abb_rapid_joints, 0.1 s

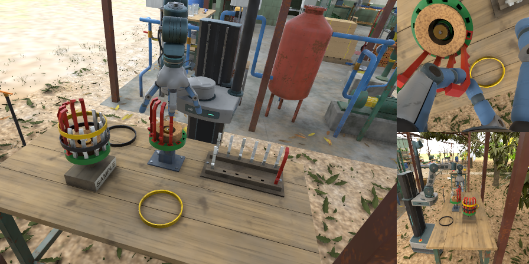R joints 46 -69 12 87 -1 81 -4, 523 27 295, 0 0 -100, 89 45 0, 2, tips 0 -7 156, 97 0 156, 0 14 157, -97 0 156. Torso joints 565. Base. Camera 1211 314 714, -80 -21 -56, -32 94 10
MoveAbsJ [46.5,-69.1,11.9,87.2,-0.6,80.7,-3.7], vmax, fine, tool0;
g_MoveTo 2.4;
Set_thumb [0.0,-7.2,156.3];
Set_index [97.1,0.0,155.7];
Set_middle [0.0,14.2,156.5];
Set_ring [-97.1,0.0,156.1];
Set_torso [564.8];
Set_base [0.0,0.0,0.0];

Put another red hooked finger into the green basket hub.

MoveAbsJ [46.9,-69.7,11.9,88.3,-0.5,79.5,-3.7], vmax, fine, tool0;
g_MoveTo 0.0;
Set_thumb [0.0,4.1,149.8];
Set_index [97.0,0.0,155.7];
Set_middle [0.0,-5.5,145.4];
Set_ring [-97.0,0.0,156.2];
